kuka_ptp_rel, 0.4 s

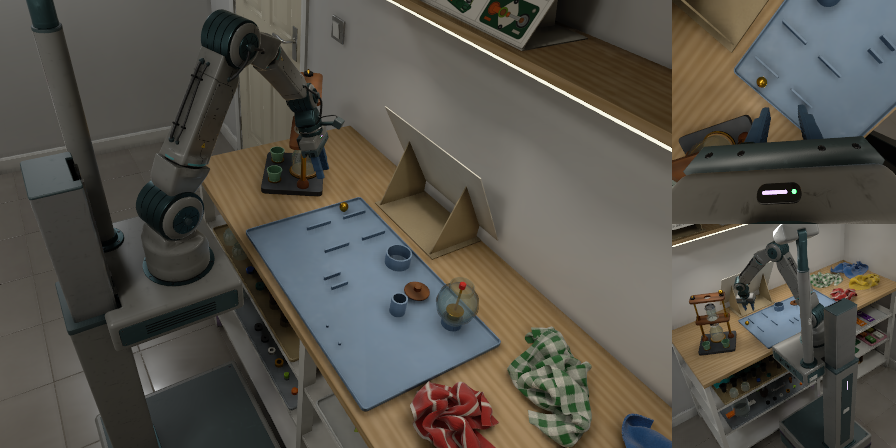R joints -17 25 9 112 -32 41 -87, 529 141 178, 21 -22 -95, -70 -71 0, 39. Torso joints 602. Base. Camera -140 -964 1024, 43 65 -63, 86 -51 7

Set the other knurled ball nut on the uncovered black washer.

PTP_REL {A1 -3.58, A2 13.36, A3 -6.04, A4 -8.86, A5 -8.63, A6 -4.71, A7 7.52}
